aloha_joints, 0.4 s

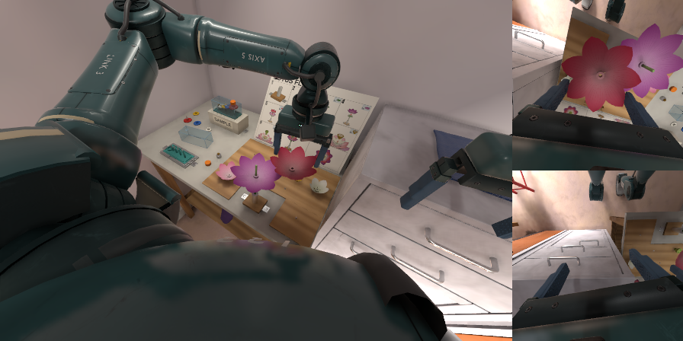R joints 133 40 -114 120 -59 80 -121, 356 -138 302, 0 0 -100, -20 98 0, 110. L joints 109 38 -105 109 -76 83 -104, 421 133 223, 0 0 -100, -14 99 0, 99. Torso joints 397. Base. Head 34 49. Camera 94 43 536, 55 36 -76, 55 -83 0
[1.907, 0.657, -1.832, 1.903, -1.334, 1.440, -1.807, 0.90, 2.325, 0.692, -1.994, 2.089, -1.032, 1.391, -2.119, 1.00, 0.397, 0.000, 0.000, 0.000, 0.587, 0.857]

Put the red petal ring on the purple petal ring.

[1.955, 0.872, -1.867, 1.875, -1.332, 1.510, -1.965, 0.81, 2.325, 0.692, -1.995, 2.088, -1.032, 1.391, -2.119, 1.00, 0.397, 0.000, 0.000, 0.000, 0.586, 0.857]
